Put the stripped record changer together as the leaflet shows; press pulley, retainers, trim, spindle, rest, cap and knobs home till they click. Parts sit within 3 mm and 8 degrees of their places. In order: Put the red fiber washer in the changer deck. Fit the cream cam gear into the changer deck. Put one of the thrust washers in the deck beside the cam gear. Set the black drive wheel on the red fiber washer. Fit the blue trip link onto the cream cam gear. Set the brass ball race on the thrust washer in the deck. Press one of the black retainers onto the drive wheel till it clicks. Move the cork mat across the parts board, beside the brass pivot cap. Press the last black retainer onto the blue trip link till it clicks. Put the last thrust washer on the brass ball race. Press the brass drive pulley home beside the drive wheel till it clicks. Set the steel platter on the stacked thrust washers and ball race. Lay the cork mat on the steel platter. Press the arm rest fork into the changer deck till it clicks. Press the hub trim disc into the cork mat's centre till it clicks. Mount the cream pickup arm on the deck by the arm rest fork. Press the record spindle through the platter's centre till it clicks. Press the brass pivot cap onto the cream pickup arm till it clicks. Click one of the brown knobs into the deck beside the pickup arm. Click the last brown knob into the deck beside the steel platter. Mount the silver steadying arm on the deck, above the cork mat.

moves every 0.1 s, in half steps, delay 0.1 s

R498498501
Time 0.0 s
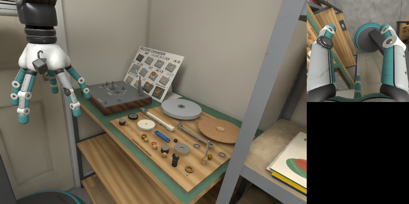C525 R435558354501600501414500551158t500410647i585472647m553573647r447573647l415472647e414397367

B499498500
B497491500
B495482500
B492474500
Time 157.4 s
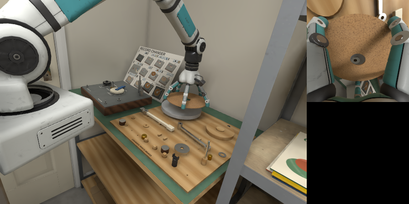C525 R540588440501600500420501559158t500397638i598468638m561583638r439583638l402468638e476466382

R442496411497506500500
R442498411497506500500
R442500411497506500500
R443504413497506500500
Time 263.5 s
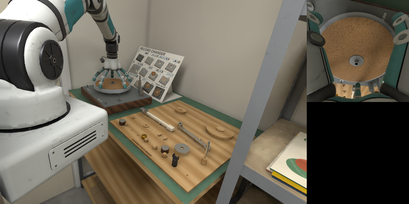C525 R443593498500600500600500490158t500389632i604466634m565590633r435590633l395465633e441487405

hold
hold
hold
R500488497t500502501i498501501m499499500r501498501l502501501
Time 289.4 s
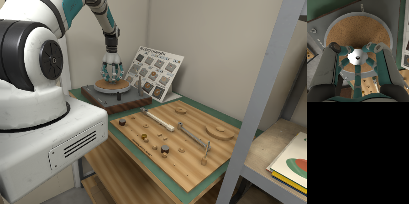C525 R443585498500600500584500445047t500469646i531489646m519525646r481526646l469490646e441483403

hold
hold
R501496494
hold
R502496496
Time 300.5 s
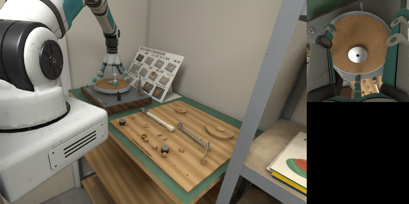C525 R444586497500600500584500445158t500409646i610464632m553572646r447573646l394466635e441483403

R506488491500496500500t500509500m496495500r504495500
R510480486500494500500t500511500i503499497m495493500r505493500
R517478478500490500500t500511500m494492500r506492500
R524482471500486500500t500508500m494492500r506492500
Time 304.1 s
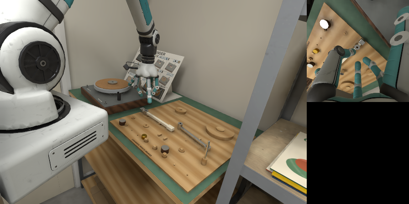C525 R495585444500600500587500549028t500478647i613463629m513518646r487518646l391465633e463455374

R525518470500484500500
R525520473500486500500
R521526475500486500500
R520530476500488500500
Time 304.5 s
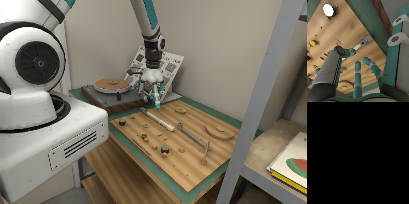C525 R500589438500600500581500559028t500478647i612464630m513518646r487518646l391465633e466456374

R514534482500492500500
R511536487500494500500
R505534494
R502528496
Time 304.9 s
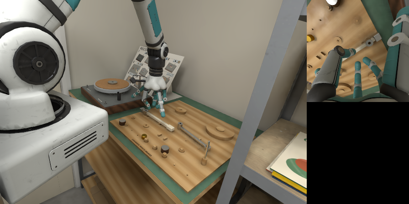C525 R503597435500600500577501564028t500478647i612464630m513518646r487518646l391465633e469459376

R500516497
R499508496
hold
hold
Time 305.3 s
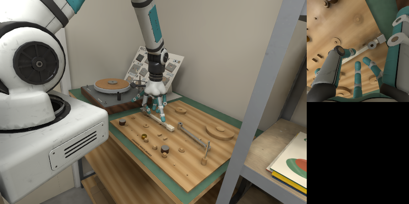C525 R503601435500600500577500564028t500478647i612464630m513518646r487518646l391465633e470460378

hold
hold
R500498500
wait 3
R500506497
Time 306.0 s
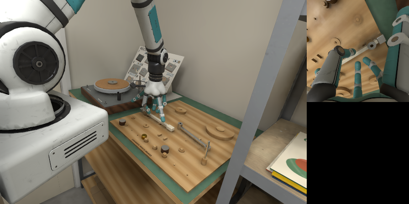C525 R503601435500600500577500564028t500478647i612464630m513518646r487518646l391465633e470460378

R500516497
R502524499
R499528498
R499520498
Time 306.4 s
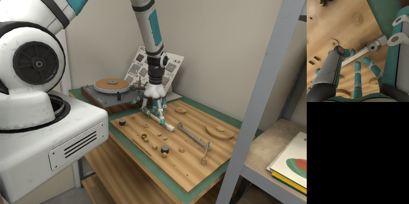C525 R503606436500600500577500564028t500478647i612464630m513518646r487518646l391465633e471463380

R500510497
hold
R500500497
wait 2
Rt500502500m499499500r501499500
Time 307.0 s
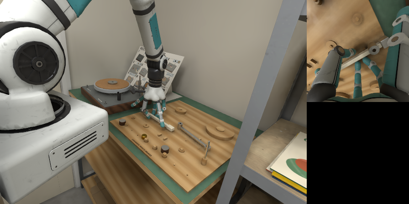C525 R503607436500600500577500564028t500478647i612464630m513518646r487518646l391465633e472464381

Rt500505500m497496500r503496500
Rt500505500
Rt500506500m497496500r503496500
Rt500505500m497496500r503496500
Rt500506500m497496500r503496500
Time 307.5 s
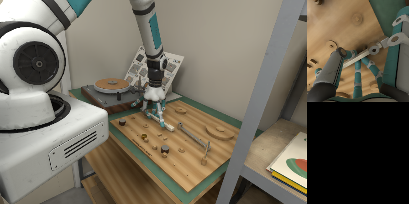C525 R503607436500600500577500564017t500484647i612464630m510514647r490514647l391465633e472464381

Rt500506500m497496500r503496500
Rt500502499m499499499r501499499
Rt500507495i499500500m497495496r504495496l498499498
R500500497t500513491i497501503m494491493r507490493l501500500
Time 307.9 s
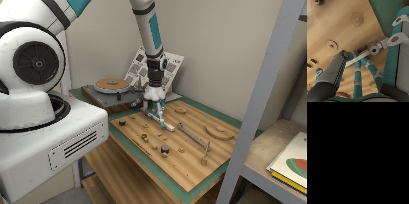C525 R503607436500600500577500564012t500487648i612464630m508512647r492512647l391465633e472464381

Rt500517489i494502505m492488491r508487491l504501503
Rt500516490i494502505m492488492l505501504
Ri494502505l504501503
Ri494502505m493489493l502501501
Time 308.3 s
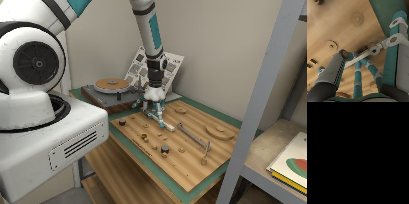C525 R503607435500600500577500564009t500488646i605466636m507511646r493511646l398467638e472464381

Rl501501501
R500496497
R500488497
R500478497
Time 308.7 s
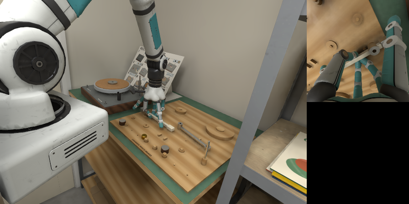C525 R503607435500600500577500564009t500488646i600467640m507511646r493511646l401468640e472464380

R499464498500502500500
R498450501500504500500
R494428509500512500500
R489414515500522500500
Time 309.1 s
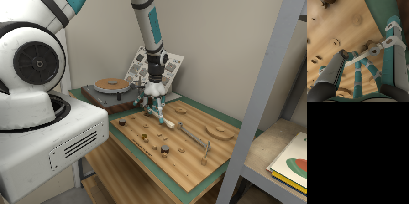C525 R503598436500600500578500562009t500488646i600467640m507511646r493511646l400468640e468458376

R485420523500530500500
R482436527500534500500
R481454528500536500500
R481464528500538500500
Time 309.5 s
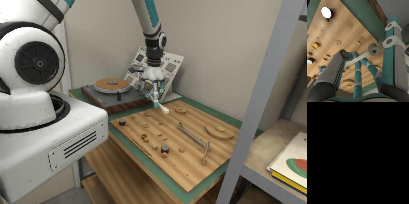C525 R499583441500600500590500543009t500488646i600467640m507511646r493511646l400468640e463454372

R480472527500536500500
R481474528500536500500m494488493r506487492l501500500
R481480528500536500500
R480484527501536502500
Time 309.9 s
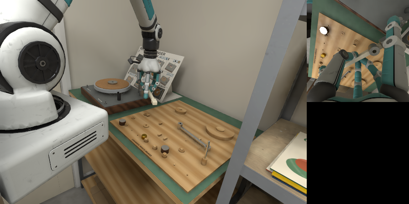C525 R494577449501600500599499513009t500488646i600467640m507511646r493511646l401468640e461454374

R481486526501536502500l504501502
R481488528500536500500l506502503
R481490528500536500500
R481490528500536500500l505502503
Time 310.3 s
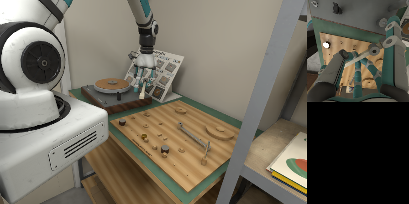C525 R490575454500600500599500489009t500488646i600467640m507511646r493511646l405469642e459455376

R481492526500536500500m495489493l505501502
R481494526500536500500
R480496527501536502500
R481496528503536500500
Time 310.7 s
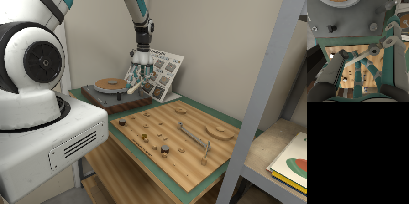C525 R485574462500600500592500460009t500488646i600467640m507511646r493511646l411471645e458457380

R482498527502536499500
R480500527500536500500
R481500528500536500500
R482504527500536500500
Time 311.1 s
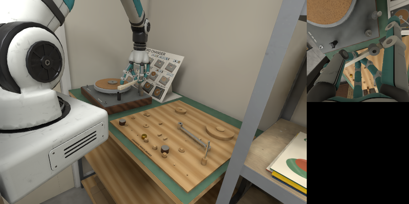C525 R481574467500600500580500439009t500488646i600467640m507511646r493511646l411471645e456460383

R483510524501534502500
R483516522501530502500
R491522511500518500500
R497524502
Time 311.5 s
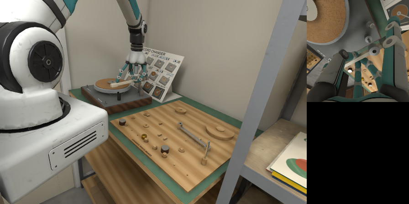C525 R478578473500600500563500422009t500488646i600467640m507511646r493511646l411471645e456464388

R500518497
R500508497503500500500
hold
R500498497500500500500
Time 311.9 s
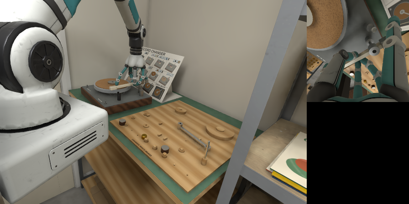C525 R478581473500600500562500422009t500488646i600467640m507511646r493511646l411471645e456465388

hold
hold
Rm496488493r505487492
R500500497500502500500
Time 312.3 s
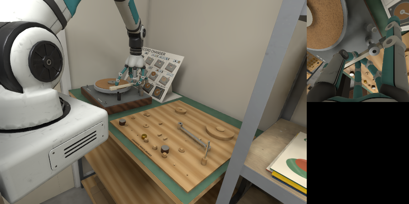C525 R478581473500600500562500422009t500488646i600467640m507511646r493511646l411471645e456465389

R502504499
R502508499
R500508497
R500508497
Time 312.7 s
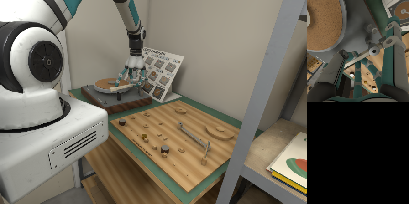C525 R478583473500600500562500421009t500488646i600467640m507511646r493511646l411471645e456466389

R500508497
R500508497
R500508497
R500508497
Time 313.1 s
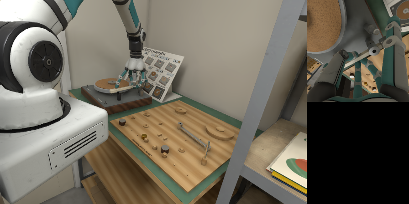C525 R478586473500600500562500421009t500488646i600467640m507510645r493511646l411471645e456467390

R500508497
R500508497
R500510497
R500510497
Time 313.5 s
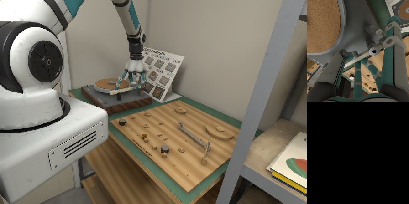C525 R478588473500600500562500421009t500488646i600467640m507511645r493511646l411471645e456468391

R500508497
R500506497
R500506497
R500504497
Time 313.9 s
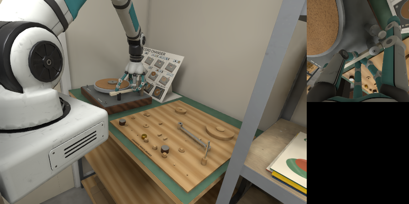C525 R478590473500600500562500421009t500488646i600467640m507511645r493511646l411471645e457469392

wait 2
R500500497t500508495m498494497r502493496
Rt500499500m500499500r500499500
R500498497m500501500r500501500
Rm501501500r500501500
Rt500500499r499501500
Rt500499500i501500499m501501500l498500499
Rt500494500m504504500r496504500l497499499
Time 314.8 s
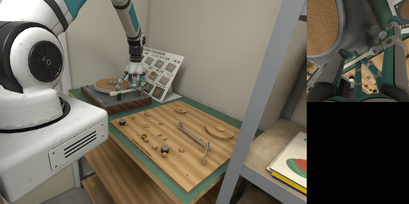C525 R478590473500600500562500421013t500486646i600467640m508513646r492513646l411471645e457469392

Rt500493500i507498494m505505500r495504500l487496493
Rt500495500i510497492m503504500r497503500l484495490
Ri510497492m501501500l485495490
R500488497t500499500i507498494m500500501r500501500l489497492
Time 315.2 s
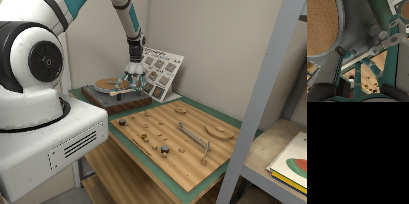C525 R478590473500600500562500421025t500480646i608465633m512517646r488516646l396466636e457469392

R500478497l492498494
R501468494i502499498
R508464487l497499497
R522460462i501499499
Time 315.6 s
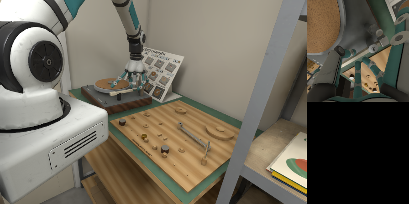C525 R478585473500600500562500421025t500479646i612464630m512517647r488517646l388464630e456466389

R540458435
R553464416l498499498
R557474408500502500500l497499497
R557482403
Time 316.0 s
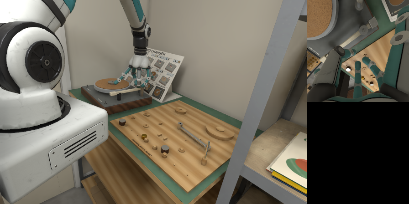C525 R487578459500600500561500421025t500479646i613463629m512517647r488517646l389464631e459456378

R558486402l498499498
R560490401
R561492403
R558492402l500500499
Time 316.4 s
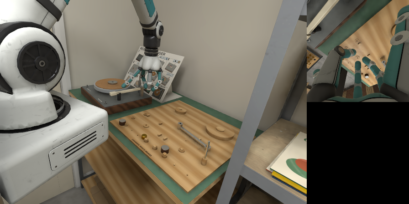C525 R501576436500600501561500421025t500479646i613463629m512517647r488517646l387463629e462449366

R558494402
R560494401
R561496403
R559498404l500500501
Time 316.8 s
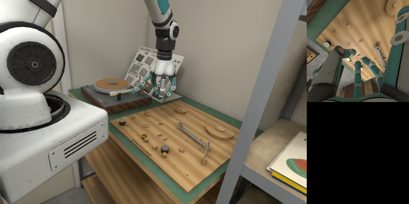C525 R514575416500600501561501421025t500479646i613463629m512517647r488517646l388463629e465445356

R559498404
R558500402l500500501
R558500402
R558502402
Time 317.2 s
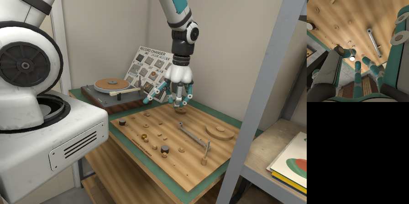C525 R525575398500600501561501421025t500479646i613463629m512517647r488517646l387463629e468444348

R558502402l499500499
R558504402
R559508404499502498500
R554516410
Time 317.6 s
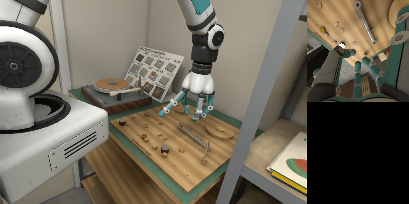C525 R538576377500600501561501421025t500479646i613463629m512517647r488517646l389464631e473444341

R547522420
R529526450
R511528480
R502520496
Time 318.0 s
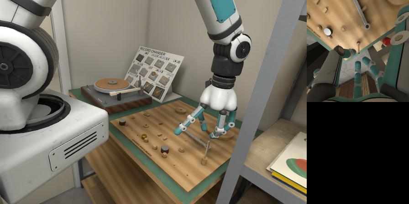C525 R547581364500600501560501420025t500479646i613463629m512517647r488517646l389464631e480447339

R498510501
R498502501500500500500
hold
R499498498
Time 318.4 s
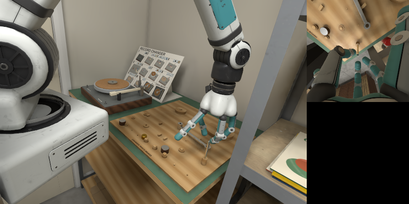C525 R547583364500600500560500420025t500479646i613463629m512517647r488517646l389464631e481447339

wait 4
R497498500
hold
hold
hold
R499508498
R499520498
R499530498
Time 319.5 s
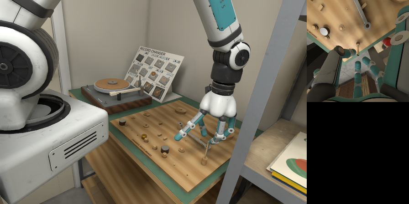C525 R547586364500600500560500420025t500479646i613463629m512517647r488517646l389464631e482448340

R499538498
R499540498
R496540498
R497538500
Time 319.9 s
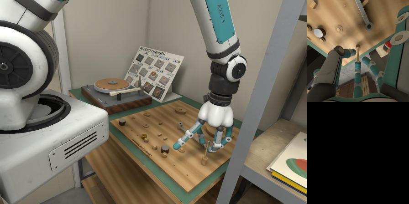C525 R547595364500600500560500420025t500479646i613463629m512517647r488517646l389464631e487452342

R499534498
R499524498
R499512498
hold
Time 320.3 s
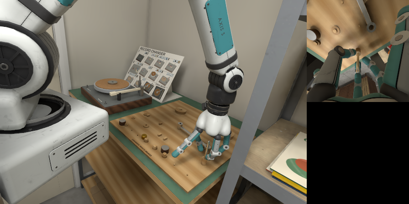C525 R547600364500600500560500420025t500479646i613463629m512517647r488517646l389464631e491455343

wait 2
Rt500503500m498497500r501498500
Rt500504500m497496500r502496500
Rt500504500m497495499
Rt500505500m497495499r503496500
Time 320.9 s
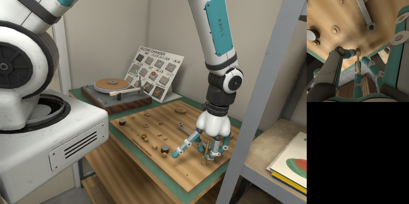C525 R547600364500600500560500420018t500483646i613463629m510513647r490514646l389464631e491455343

Rt500504500m497496500r503496500
Rt500505500m497496500r503496500
Rt500505500m497496500r503496500
Rt500505500m497496500r503496500
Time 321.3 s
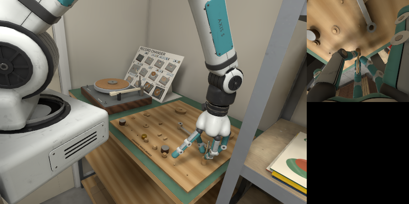C525 R547600364500600500560500420009t500487646i613463629m507509647r492510647l389464631e491455343

Rt500505500m496496500r504496500
Rt500500499m497497501r504495501
Rt500504497i499501501m497497497r503497497l499499499
Rt500508495i495502505m495494494r505494494l502500501
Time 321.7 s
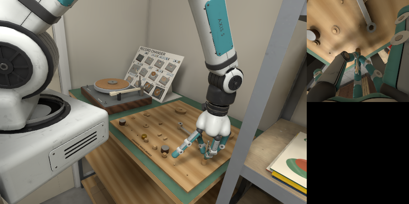C525 R547599364500600500560500420004t500489647i613463629m506507649r494508649l389464631e491455343

Rt500512493i494502505m494492492r506492492l505502504
Ri494502505l506502505
Rt500510494i494502505l506502505
Ri494502505l506502505
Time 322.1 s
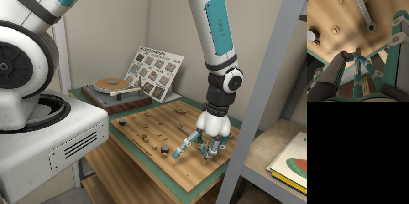C525 R547600364500600500560500420002t500491646i606465635m505507646r494508647l394465635e491455343

Ri494502504l506502504
Ri494502504l506502504
Ri495502503l506502504
R499494498i493502504l507502504
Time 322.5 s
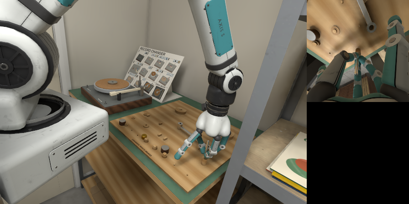C525 R547600364500600500560500420002t500491646i599468640m505507646r494508647l401468640e491455343

R497484500
R497474500i495502503
R499464498i496501502l503501502
R495448503
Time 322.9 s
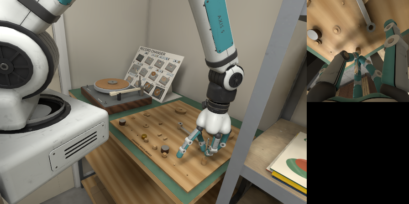C525 R547596364500600500560500420002t500491646i593470644m505507646r494508647l407470643e488452342

R486428515
R471422535i498501501l501500500
R454430557
R442444573
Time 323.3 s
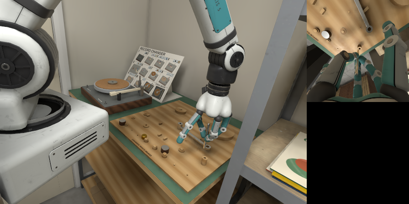C525 R541580371500600500560500420002t500491646i590471645m505507646r494508647l409470645e476445341

R435456581m495493495r505491494l501501500
R433466585
R433474585
R434478586
